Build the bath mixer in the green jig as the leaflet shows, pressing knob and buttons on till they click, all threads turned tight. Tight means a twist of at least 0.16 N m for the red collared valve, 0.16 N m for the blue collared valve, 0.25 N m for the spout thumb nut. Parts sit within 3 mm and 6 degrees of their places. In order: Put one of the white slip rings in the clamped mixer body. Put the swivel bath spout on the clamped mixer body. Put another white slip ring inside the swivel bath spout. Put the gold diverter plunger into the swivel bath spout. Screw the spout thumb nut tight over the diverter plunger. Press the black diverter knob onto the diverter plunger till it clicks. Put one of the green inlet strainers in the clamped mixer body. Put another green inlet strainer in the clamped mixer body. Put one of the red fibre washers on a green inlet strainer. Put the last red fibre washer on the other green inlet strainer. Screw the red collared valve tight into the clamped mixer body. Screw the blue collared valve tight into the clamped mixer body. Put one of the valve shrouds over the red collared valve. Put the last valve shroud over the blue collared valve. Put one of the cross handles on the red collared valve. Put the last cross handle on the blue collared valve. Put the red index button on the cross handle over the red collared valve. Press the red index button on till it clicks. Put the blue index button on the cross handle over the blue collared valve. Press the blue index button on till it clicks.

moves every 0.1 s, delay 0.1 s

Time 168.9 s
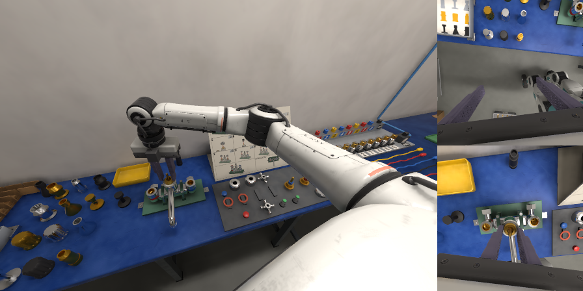C540 R452606336500600500600500501046e527545328 L389565240500600500587500550128e375528173 E470540

hold
R500500500
hold
hold
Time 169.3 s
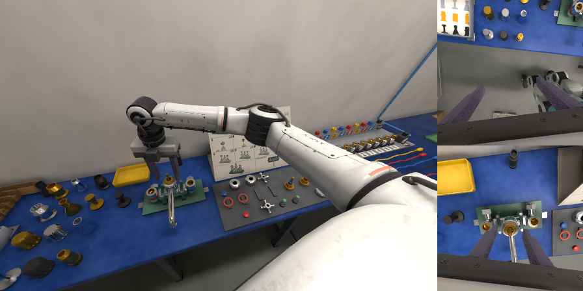C540 R452606336500600500600500501062e527545328 L389565240500600500587500550128e375528173 E470540

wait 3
R500490500
R500480500
R501475500
R504477500
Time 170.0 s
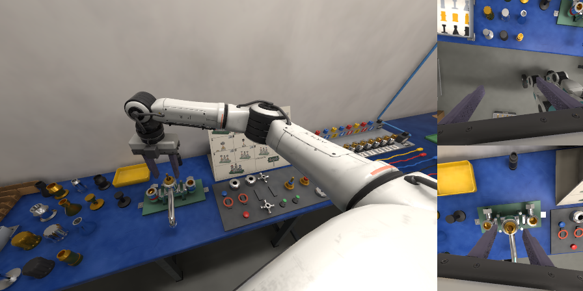C540 R452600336500600500600500501062e527541328 L389565240500600500587500550128e375528173 E470540

R513482501
R525490501
R536496501
R545501501499501500500
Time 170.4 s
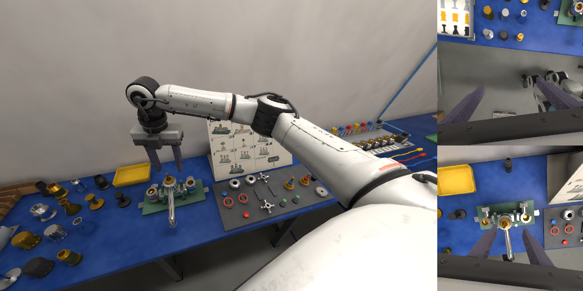C540 R460594336500600501600500501062e537539331 L390565240500600500587500550128e375528173 E470540

R551505501
R553508501
R554510501500501499500
R554510501
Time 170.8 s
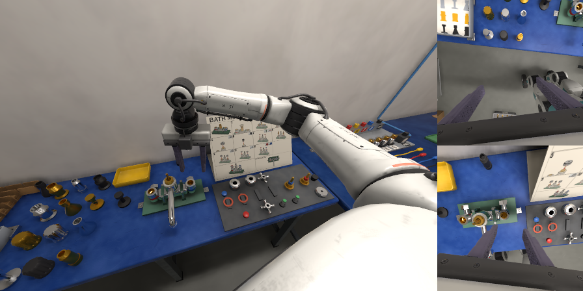C540 R483596336499600500600501500062e560542333 L389565240500600500587500550128e375528173 E470540

R553509501499501499500
R553510501
R553510502500501500500
R554510502
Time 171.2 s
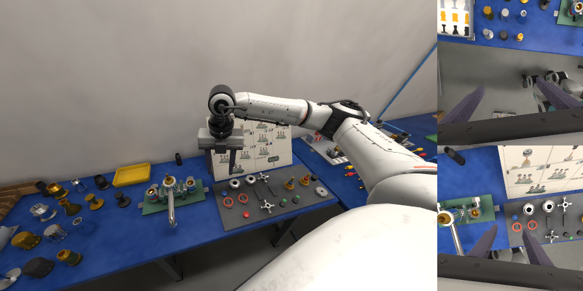C540 R506600337500600500600501498062e584543326 L389565240500600500587500550128e375528173 E470540

R553509501499501499500
R553509501499502499500
R553509501
R553509501
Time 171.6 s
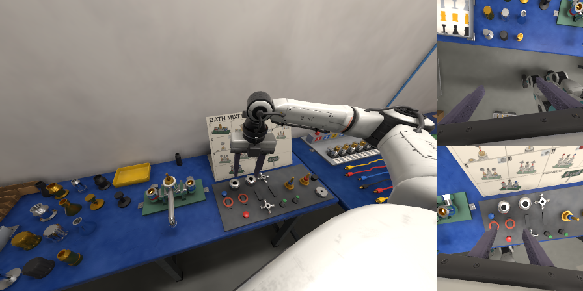C540 R530605337499600500600501496062e605541313 L389565240500600500587500550128e375528173 E470540

R553509502500501499500
R553509502
R553510501500501500500
R553510501500501500500
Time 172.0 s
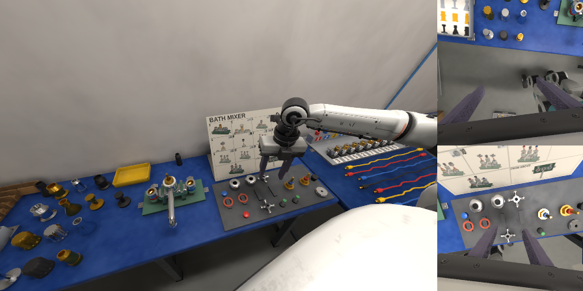C540 R554609338500600500600500495062e619534296 L389565240500600500587500550128e375528173 E470540

R554509501500501499500
R554509502500502499500
R553509502e512488469
R553510501e509492473
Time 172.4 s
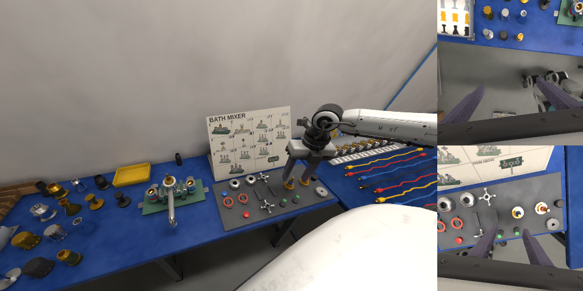C540 R578613338500600500600500493062e626527281 L389565240500600500587500550128e375528173 E470540

R551510501500501500500
R549512501
R543514501
R536515501
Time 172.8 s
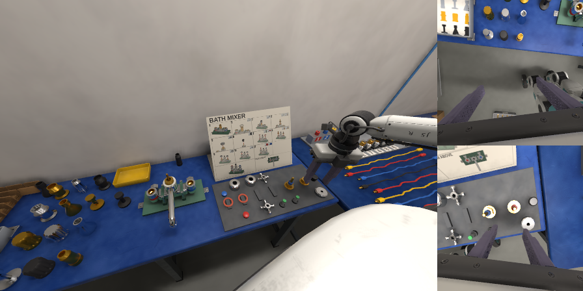C540 R600618338499600500600501492062e628524274 L389565240500600500587500550128e375528173 E470540

R525517501
R514518501
R506515501
R501511500
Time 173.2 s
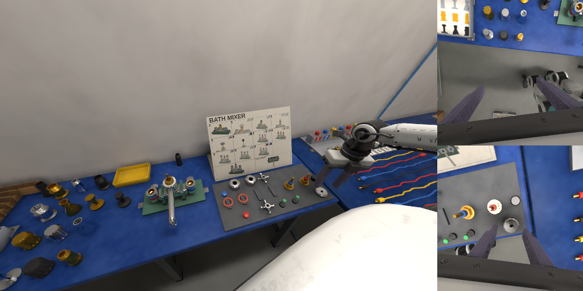C540 R609626339499600500600501492062e628525275 L389565240500600500587500550128e375528173 E470540

R500506500
hold
hold
hold
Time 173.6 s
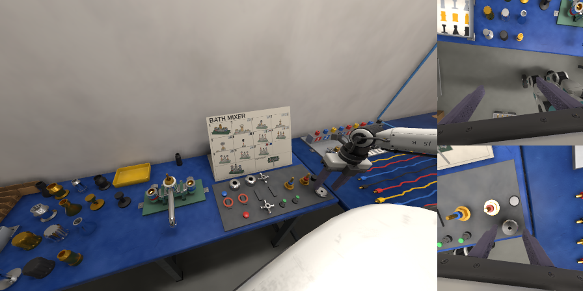C540 R609628339500600500600500492062e628525275 L389565240500600500587500550128e375528173 E470540

R500507499
R500514499
R500517500
R500516500
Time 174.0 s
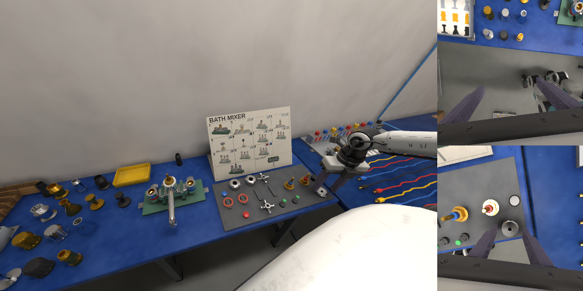C540 R610633339500600500600500492062e627526277 L389565240500600500587500550128e375528173 E470540

R499512500
R500509500
hold
R500501500
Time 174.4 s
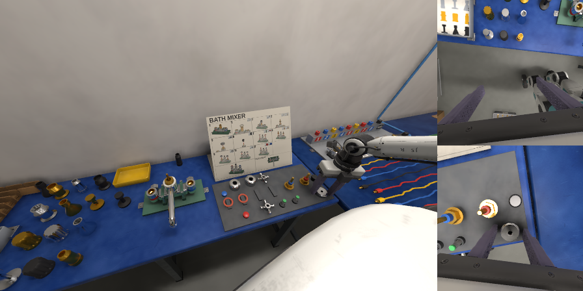C540 R610637339500600500600500492062e627527279 L389565240500600500587500550128e375528173 E470540

hold
hold
R500500500500500500478
hold
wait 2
